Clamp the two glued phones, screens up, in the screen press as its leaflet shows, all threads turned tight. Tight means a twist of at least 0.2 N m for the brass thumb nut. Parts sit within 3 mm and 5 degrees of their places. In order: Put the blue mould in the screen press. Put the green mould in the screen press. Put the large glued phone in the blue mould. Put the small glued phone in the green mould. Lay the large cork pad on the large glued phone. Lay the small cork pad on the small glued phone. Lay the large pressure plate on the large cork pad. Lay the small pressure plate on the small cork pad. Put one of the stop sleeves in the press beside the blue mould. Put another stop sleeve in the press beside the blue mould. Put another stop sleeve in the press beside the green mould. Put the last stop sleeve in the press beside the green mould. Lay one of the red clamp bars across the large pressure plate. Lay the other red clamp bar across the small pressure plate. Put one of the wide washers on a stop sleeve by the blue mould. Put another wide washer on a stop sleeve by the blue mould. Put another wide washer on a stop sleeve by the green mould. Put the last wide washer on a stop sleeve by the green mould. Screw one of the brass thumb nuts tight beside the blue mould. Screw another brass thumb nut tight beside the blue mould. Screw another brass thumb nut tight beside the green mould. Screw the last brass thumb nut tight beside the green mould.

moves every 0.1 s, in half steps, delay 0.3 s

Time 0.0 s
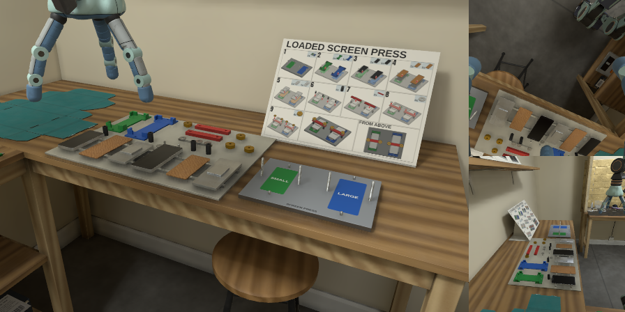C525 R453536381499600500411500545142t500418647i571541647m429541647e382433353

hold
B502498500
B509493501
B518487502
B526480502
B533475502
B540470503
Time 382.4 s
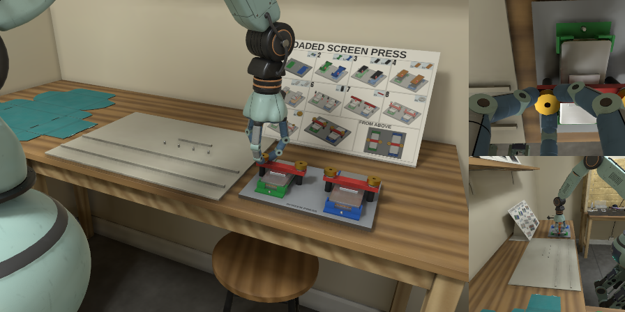C525 R518591444500600500553500415019t500483645i517507646m487511645e472464411

R503498499500524500500t501528482m530474472
R503498499500516500500
hold
Rt501528482i458487469m530473472
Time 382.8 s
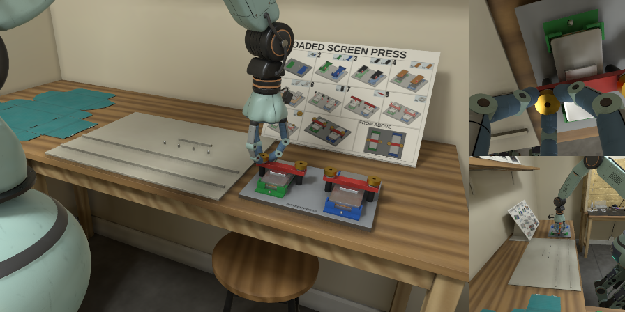C525 R518591444500600500535500406019t500483645i517507646m487511645e471463411

hold
R503498499500502500500
R503498499500508500500
R501498498500516500500t501528481i458488468m529473471
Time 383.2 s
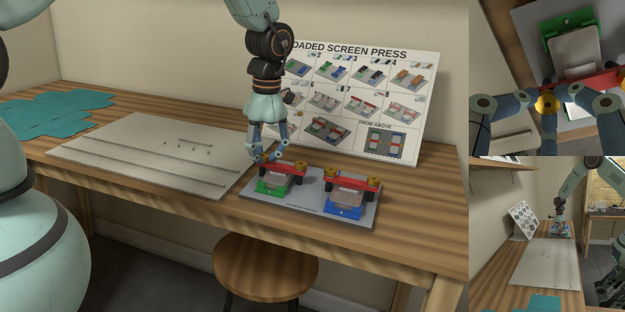C525 R518591444500600500531500405019t500483645i517507646m487511645e471463411

R501498498500520500500
R501498498500520500500
R501498498500520500500
R501498498500520500500
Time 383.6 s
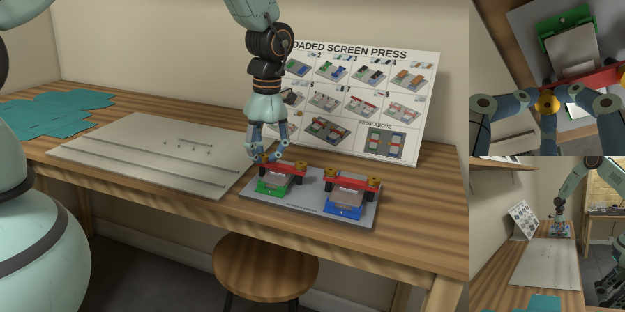C525 R518591444500600500524500403019t500483645i516508646m485509645e471463411

R501498498502520501500
R501498498502518501500
R501498498500512500500t501528482m530473471
hold
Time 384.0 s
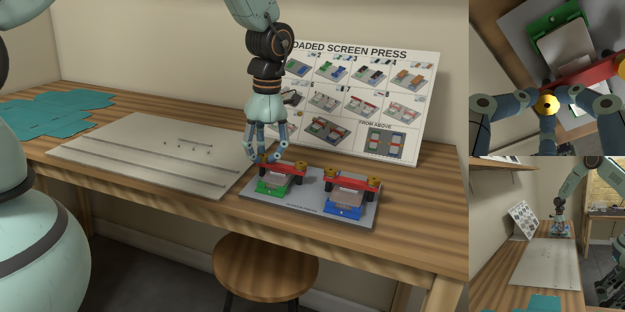C525 R519591444500600500511500401019t500483645i516508646m485510645e471463411

hold
Rt501522487i467487477m526481480
Rt500508497i487496495m509492495
Rt500499500i500501500m499500500
Rt500497500i502502500m497501500
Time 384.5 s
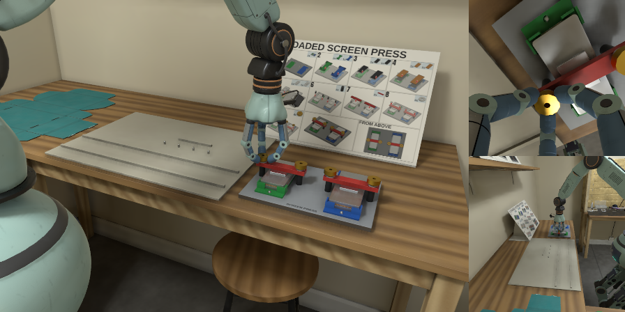C525 R519591444500600500505500400019t500483645i516508646m485510645e471463411

Rt500497500i502503500m497501500
Rt500499499
hold
hold
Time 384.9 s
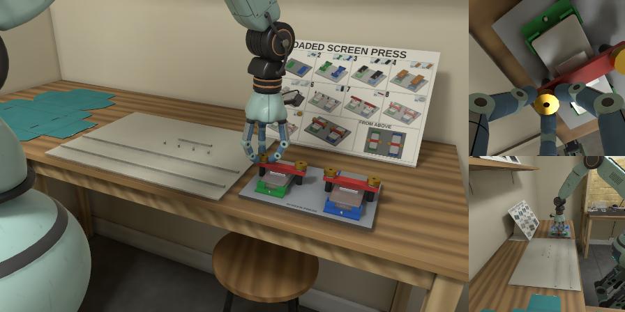C525 R519591444500600500504500400025t500479646i518508646m483512646e471463411

R500496500
R500476500
R504456498
R521456490500498500500i502501500m499500500
R541470483500494500500t500499501i502502500m498500500
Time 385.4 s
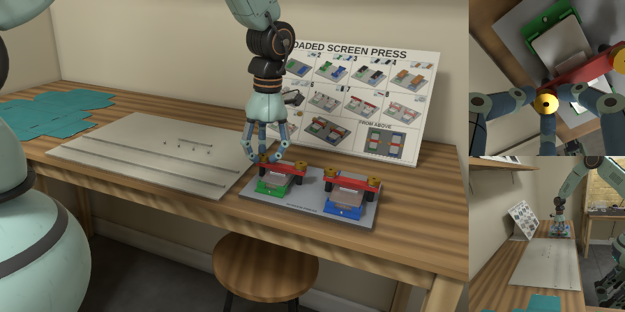C525 R519590444500600500504500400027t500478645i519510646m482512646e471463411

R563488473500492500500t500498501m497500500
R578496464500492500500
R586500460500492500500t500498501m498500501
R593500457500490500500
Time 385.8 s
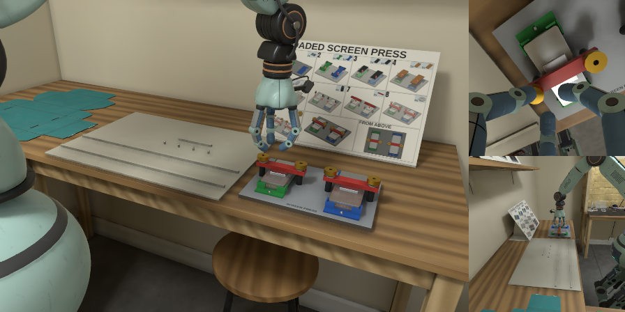C525 R525582441500600500507500400029t500478645i521511646m481512646e471460408

R590502458498490499500
R590502458498490499500
R593500457500490500500
R589500460501490498500
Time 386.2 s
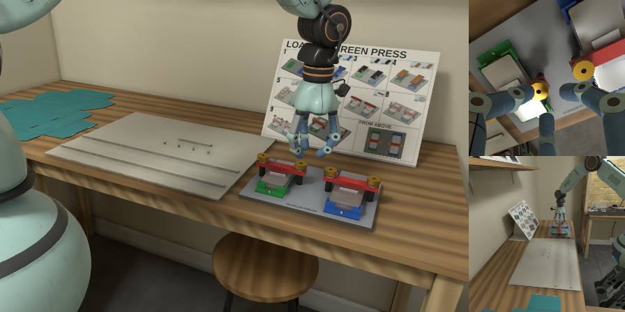C525 R544582432499600500513500401033t500476646i521512647m479512647e480466403

R582500462499490497500
R572502467498490499500
R552512478
R531522487501496498500
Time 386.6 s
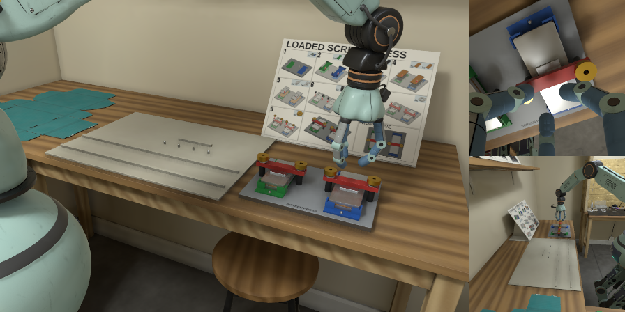C525 R563582423499600500521500402033t500476647i521512647m479512647e490477398

R515516493
hold
R500500500
hold
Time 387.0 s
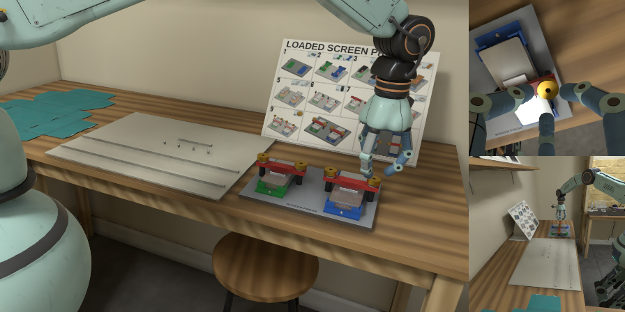C525 R573585419499600500525500403033t500476647i521512647m479512647e497487395

R499502502
R501512503
R501524506500498500500
R502528504
R501524503
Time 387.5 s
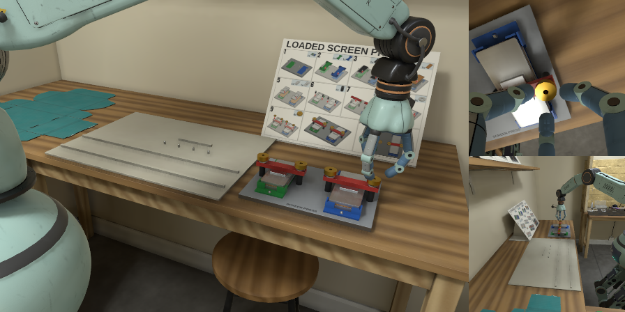C525 R573585419500600500525500403033t500476647i521512647m479512647e497487395

R498516499
hold
R500500500
Rt500505500i496498500m505497500
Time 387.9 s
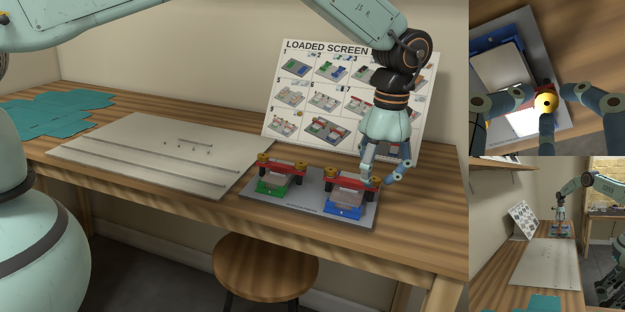C525 R573590419500600500526500403033t500476647i521512647m479512647e499491396

hold
Rt500505500i496498500m505497500
Rt500505500i496498500m505497500
Rt500501500i498499500m501500499
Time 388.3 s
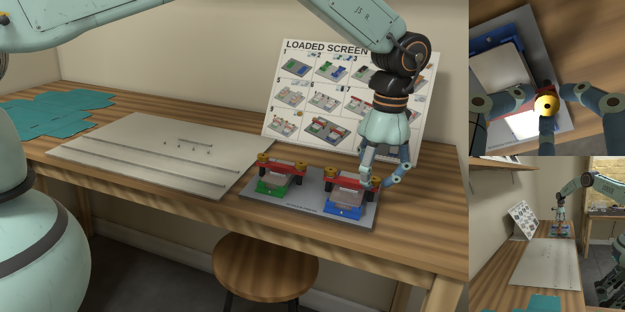C525 R573591419500600500526500403029t500478647i520511647m480511647e499491396

Rt500512494i485492492m516491491
Rt500523487i472484480m529483479
Rt500531479i463479468m538478467
R500498500t500525485i469482477m532482476
R500498500500506500500t500521488i474484482m528485481
R500498500500514500500
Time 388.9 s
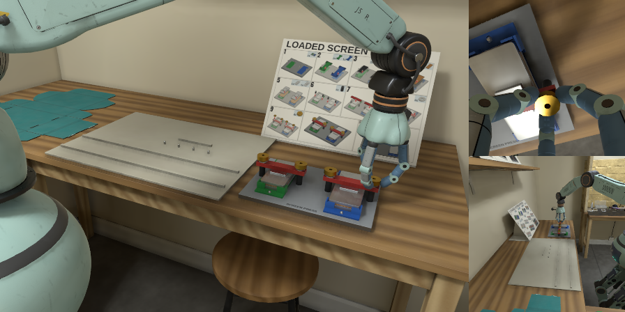C525 R573591419500600500526500403021t500482646i516509646m484509646e499491396

R500498500500516500500
R500498500500516500500
R500498500500516500500
R500498500500516500500i472487482m526482481
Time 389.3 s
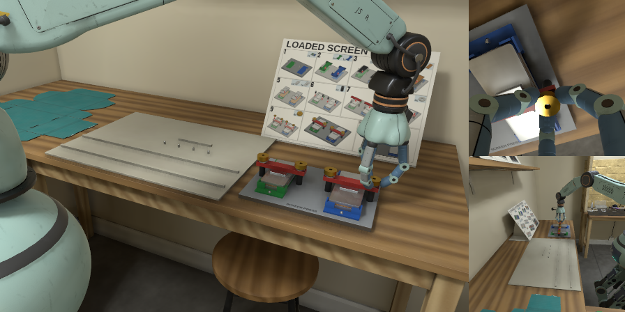C525 R573591419500600500521500402020t500483646i516509646m485509646e499491396

R503498499500516500500t500522487i470486479m527481479
R503498499500516500500t500525485i466485476m529478476
R501498498500516500500t500527483i463484472m532476472
R503498499500516500500t500529481i462484469m533475469
